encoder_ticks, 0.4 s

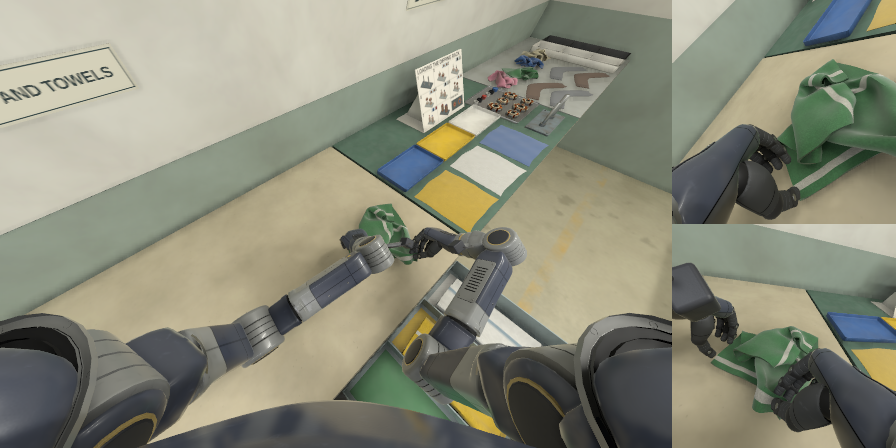R joints -5 13 43 95 35 -97 -39, 434 -247 893, -12 40 -91, 96 29 0, 1, tips 18 39 124, 21 56 125, 4 55 124, -13 51 122, -28 52 109. L joints -28 26 -30 76 -22 -86 70, 456 -76 859, 0 0 -100, -97 -23 0, 31, tips 15 -24 124, 21 -70 125, 4 -70 126, -12 -71 122, -28 -72 109. Torso joints 660. Base. Head 0 54. Camera 106 -1 1511, 58 0 -81, 0 -100 0
1989,2195,2536,3124,2442,949,1599,1,18,39,124,21,56,125,4,55,124,-13,51,122,-28,52,109,1725,2341,1707,2914,1793,1075,2843,31,15,-24,124,21,-70,125,4,-70,126,-12,-71,122,-28,-72,109,660,0,0,2048,2048,2667

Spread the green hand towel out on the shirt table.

1992,2199,2535,3120,2442,945,1597,0,17,54,117,20,45,121,5,52,123,-13,50,122,-28,52,109,1706,2325,1700,2855,1780,1127,2896,31,15,-24,124,21,-70,125,4,-69,125,-12,-71,122,-28,-72,109,660,0,0,2048,2049,2667
